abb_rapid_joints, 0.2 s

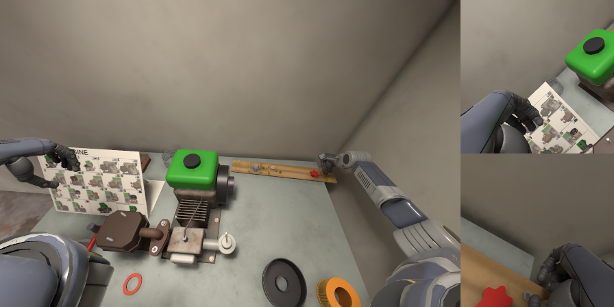R joints 52 62 -79 47 59 -41 6, 638 -436 31, 0 0 -100, 99 -15 0, 10, tips 18 29 106, 18 66 108, 7 44 74, -10 40 66, -22 40 59. L joints 97 68 -32 110 90 -113 -7, 297 436 362, 0 -1 -100, -99 17 0, 35, tips 15 -22 124, 21 -72 126, 4 -72 125, -13 -73 121, -28 -74 110. Torso joints 555. Base. Head 5 47. Camera 112 7 676, 68 5 -73, 8 -100 0
T_ROB_R: MoveAbsJ [52.2,61.7,-79.4,47.4,58.6,-41.4,5.7], vmax, fine, tool0;
T_ROB_R: g_MoveTo 10.3;
T_ROB_R: Set_thumb [17.6,29.3,106.1];
T_ROB_R: Set_index [17.8,65.5,108.0];
T_ROB_R: Set_middle [6.7,43.8,73.6];
T_ROB_R: Set_ring [-10.2,40.3,65.6];
T_ROB_R: Set_little [-21.5,39.6,59.0];
T_ROB_L: MoveAbsJ [97.1,68.3,-32.5,109.9,90.4,-113.2,-7.4], vmax, fine, tool0;
T_ROB_L: g_MoveTo 35.2;
T_ROB_L: Set_thumb [14.7,-21.8,124.1];
T_ROB_L: Set_index [21.1,-72.2,125.6];
T_ROB_L: Set_middle [4.3,-71.9,125.2];
T_ROB_L: Set_ring [-12.7,-72.9,121.4];
T_ROB_L: Set_little [-27.9,-74.4,109.7];
Set_torso [555.2];
Set_base [0.0,0.0,0.0];
Set_head [4.6,47.0];

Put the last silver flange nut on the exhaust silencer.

T_ROB_R: MoveAbsJ [52.6,60.2,-80.4,48.9,51.3,-40.8,16.2], vmax, fine, tool0;
T_ROB_R: Set_thumb [17.6,29.2,106.2];
T_ROB_R: Set_index [17.9,65.6,108.0];
T_ROB_R: Set_middle [6.7,43.8,73.7];
T_ROB_R: Set_ring [-10.2,40.3,65.7];
T_ROB_R: Set_little [-21.5,39.7,58.5];
T_ROB_L: Set_thumb [15.0,-21.4,124.9];
T_ROB_L: Set_index [21.0,-72.1,125.7];
T_ROB_L: Set_middle [4.3,-71.5,125.4];
T_ROB_L: Set_ring [-12.7,-73.0,121.3];
T_ROB_L: Set_little [-28.5,-73.7,109.5];
Set_base [0.1,0.0,0.0];
